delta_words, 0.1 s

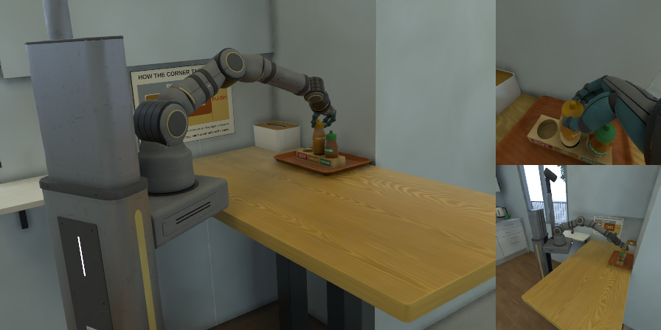R 224 325 1659, -28 78 56, 89 -1 46, 29, tips 14 17 104, 19 59 105, 4 58 105. Base. Camera 414, -2 26 96, 100 6 0

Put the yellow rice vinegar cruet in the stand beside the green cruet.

R down 7 tipaway 0 close 14t502527491i498481494m500491496 B500500500
